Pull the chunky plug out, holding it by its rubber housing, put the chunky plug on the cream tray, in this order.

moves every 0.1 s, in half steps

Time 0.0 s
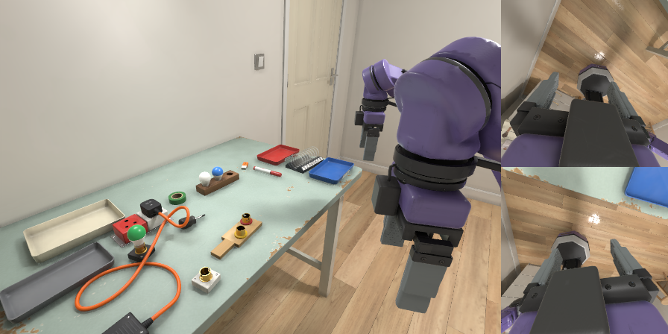C525 R583575438500600500527500596094e661550436 L542564314500600500527500596094e612549291

hold
R500496500 L500496500
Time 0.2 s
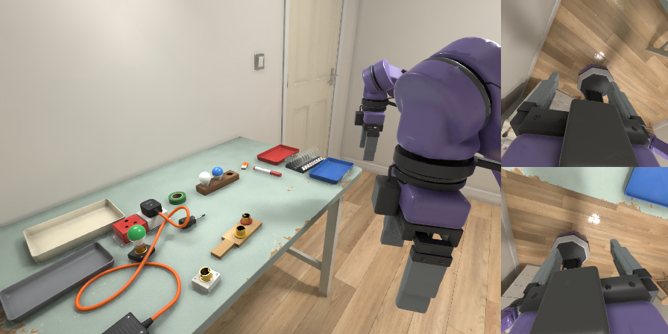C525 R583575438500600500527500596094e661550436 L542564314500600500527500596094e612549291

R500488500e500488500 L500488500e500488500
R500476500e500476500 L500476500e500474500
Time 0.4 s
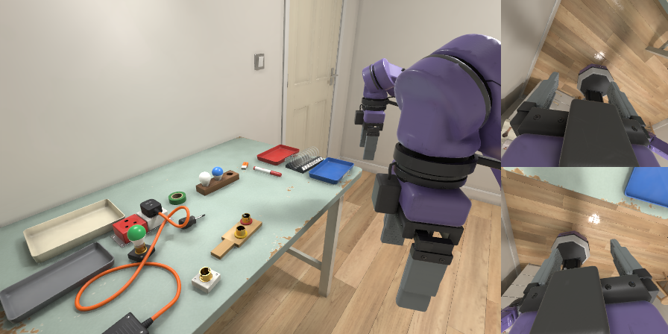C525 R582574438500600500527500596094e661550436 L542563314500600500527500596094e612549291

R500462500e501460502 L500462500e502458499
R502450499e500452500 L502448499e498452501
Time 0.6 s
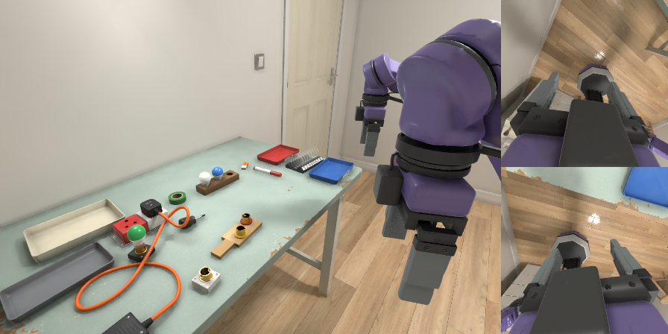C525 R583571438500600500527500596094e661547436 L542559314500600500527500596094e612545291

R502438499e498446494 L500438500e491454504
R500434500e496444493 L500434500e487458505
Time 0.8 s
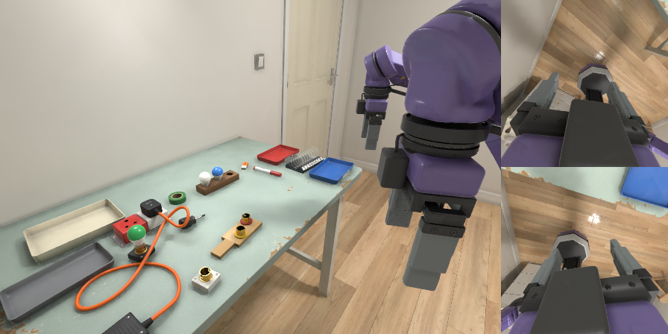C525 R583565438500600500527500596094e661542436 L542554314500600500527500596094e612541291

R500438500e497446495 L500438500e491456504
R500444500e497448497 L500444500e494452502
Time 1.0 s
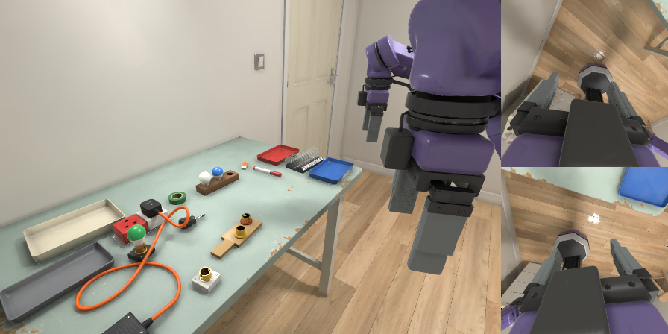C525 R583560438500600500527500596094e661537435 L542549314500600500527500596094e611538292

R500450500e500448500 L500450500e500448500
R500450500e500448500 L500450500e500448500
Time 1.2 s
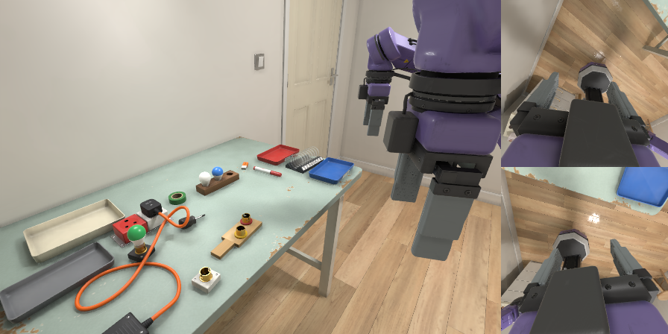C525 R583556438500600500527500596094e661533435 L542544314500600500527500596094e611533292

R500450500e501448502 L500450500e502446499
R500448500e501448502 L500448500e500446500
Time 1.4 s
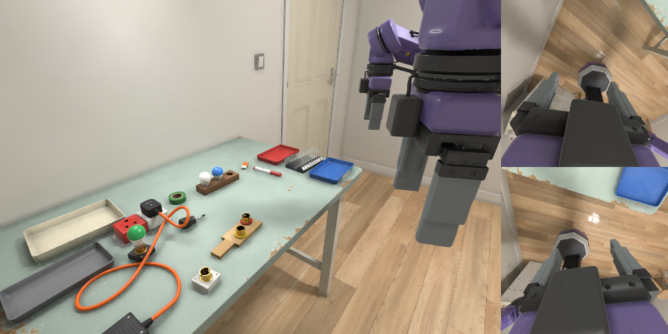C525 R583551438500600500527500596094e661528435 L542540314500600500527500596094e611529292

R500448500e500448500 L500446500e500446500
R500446500e500446500 L500446500e500448500
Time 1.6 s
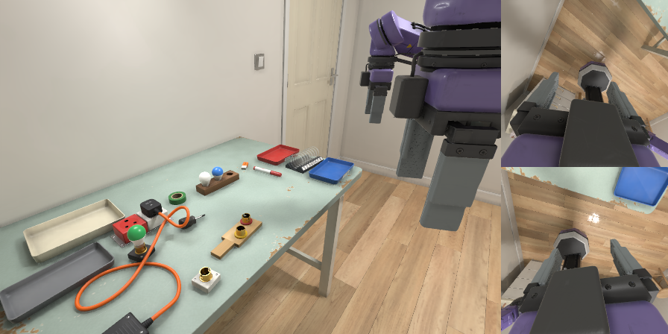C525 R583547438500600500527500596094e661524435 L542535314500600500527500596094e611524292

R499448498e500446500 L500446500e500448500
R499448498e501446502 L500448500e502446499
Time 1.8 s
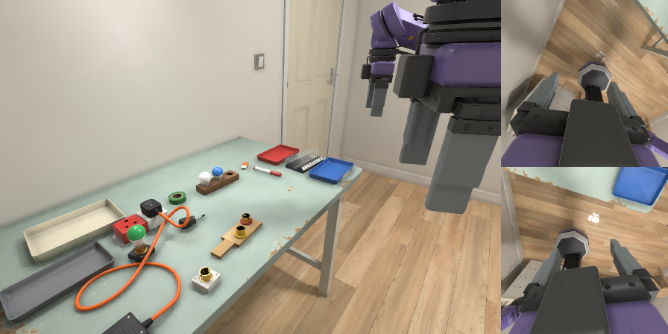C525 R583543438500600500527500596094e661519435 L542532314500600500527500596094e611520292

R500448500e501446502 L500448500e502446499
R502446499e500446500 L500446500e500446500
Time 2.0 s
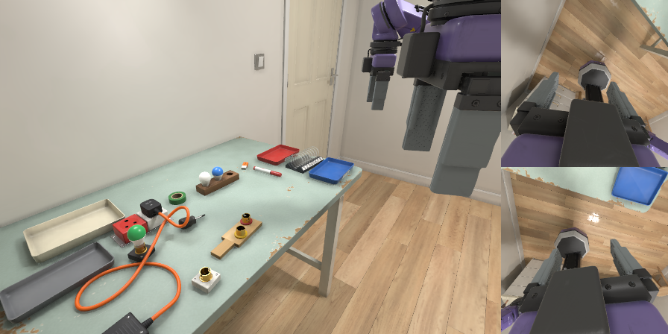C525 R582539437500600500527500596094e661515435 L542527314500600500527500596094e611515292

R502446499e500446500 L500446500e500448500
R500446500e500446500 L500446500e500448500
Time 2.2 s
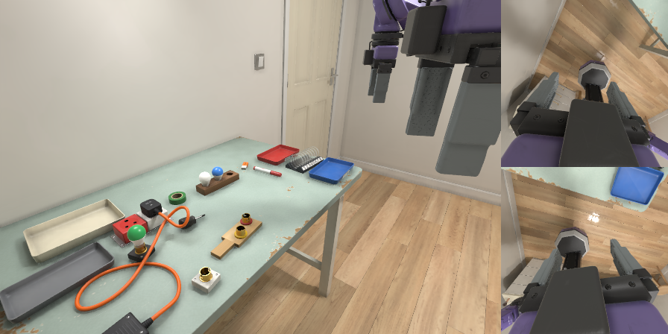C525 R583533438500600500527500596094e661510435 L542522314500600500527500596094e611510292

R500452500e501448504 L499452498e505442497
R500462500e504452507 L499462498e511438495
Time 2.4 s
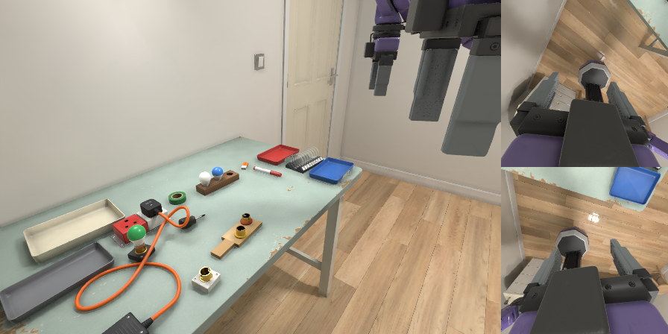C525 R583530438500600500527500596094e661505435 L542518314500600500527500596094e611506292

R500474500e504466507 L500474500e511454495
hold
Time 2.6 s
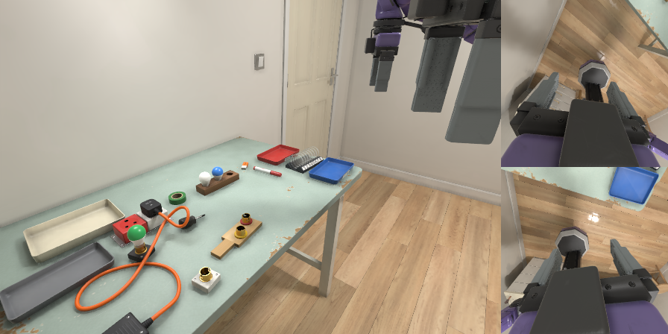C525 R583527437500600500527500596094e661502436 L542516314500600500527500596094e612501291

hold
R500500500
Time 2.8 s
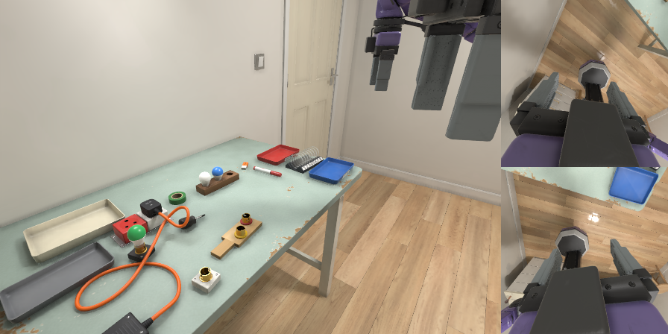C525 R583527438500600500527500596094e661501436 L542515314500600500527500596094e612500291

hold
hold
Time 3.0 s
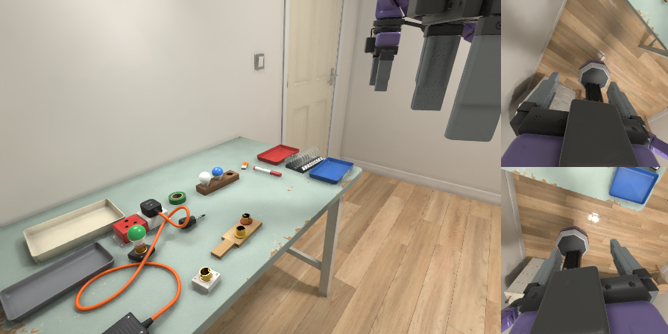C525 R583527438500600500527500596094e661501436 L542515314500600500527500596094e612500291

hold
B501500500
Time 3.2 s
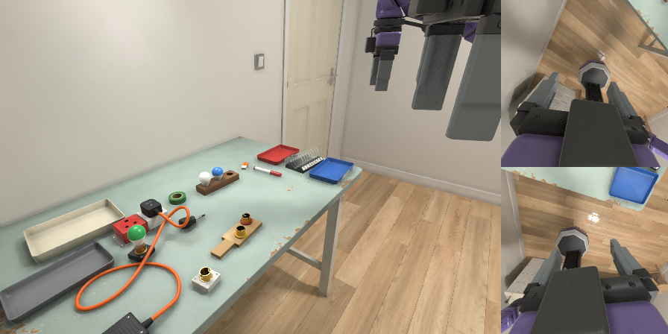C525 R583527438500600500527500596094e661501436 L542515314500600500527500596094e612500291

B505500498
B512500495
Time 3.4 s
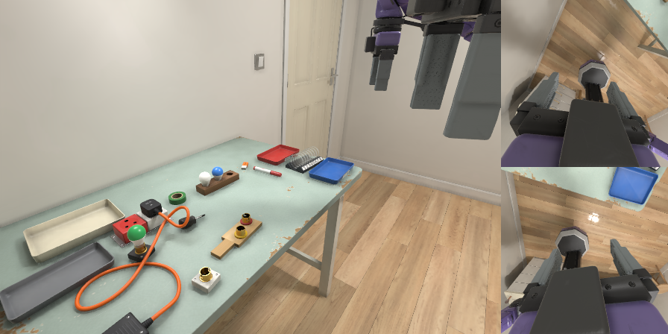C525 R582527438500600500527500596094e661501437 L541515314500600500527500596094e612500291

B520500492
B527500490
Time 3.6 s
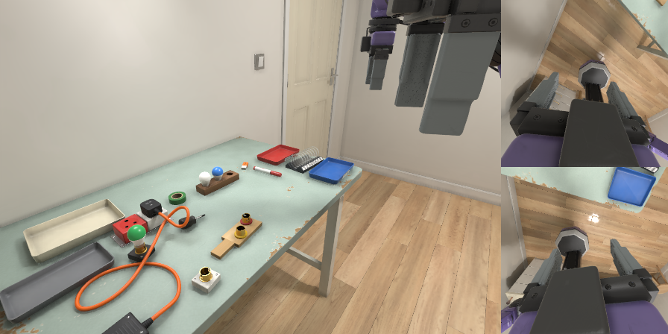C525 R579526440500600500529500596094e658501438 L537515317500600500529500596094e608500293

B534500487
B541499484
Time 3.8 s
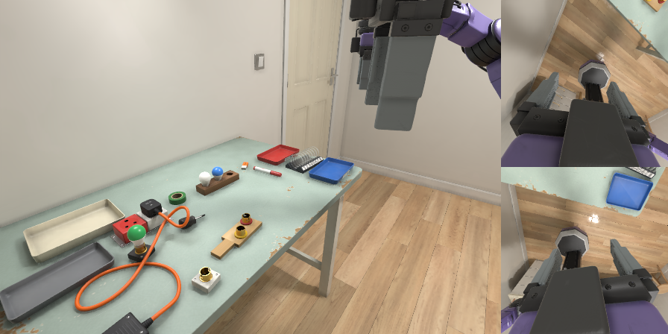C525 R574527445500600500530500595094e653501440 L529515322500600500530500595094e601500296

B548499481
B553499481
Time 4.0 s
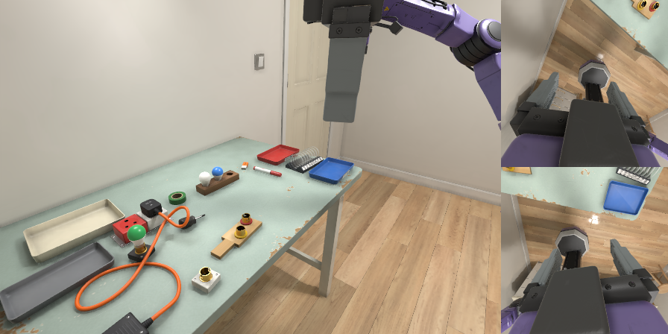C525 R567527451500600500533500594094e647501444 L519515330500600500533500594094e590500302

B558499480
B563499477
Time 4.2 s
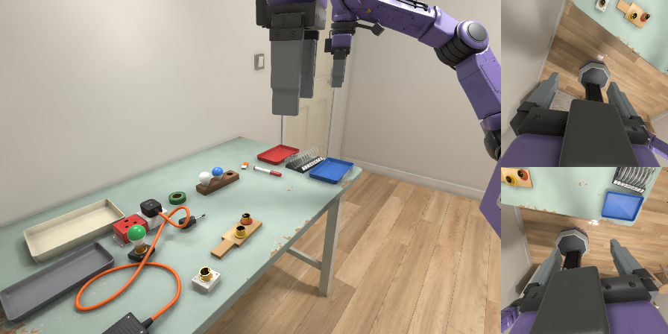C525 R559527458500600500536500593094e639501448 L507515338500600500536500593094e578500308

B567498475
R499500503 B571498473
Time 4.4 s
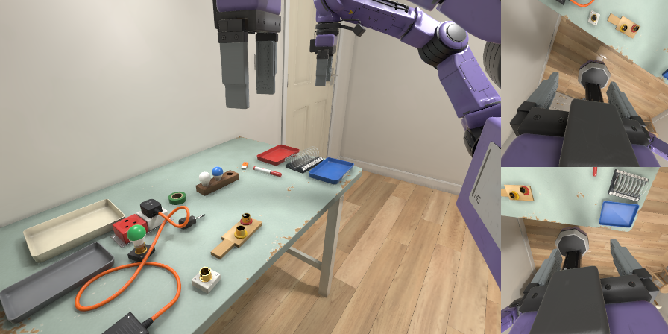C525 R550527467500600500540500592094e630501454 L494515349500600500540500592094e564500316

B573498473
B575498474
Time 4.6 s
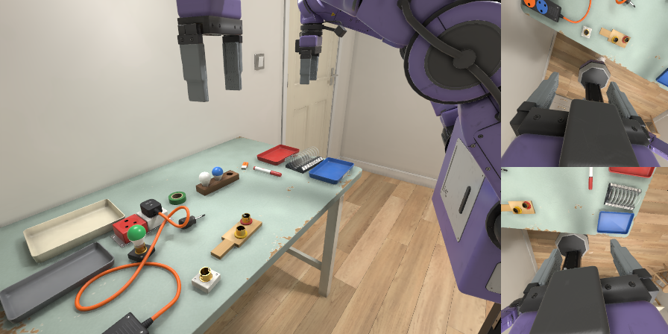C525 R541527477500600500543500590094e620501461 L480515362500600500543500590094e549500325

B576498472
B577498472
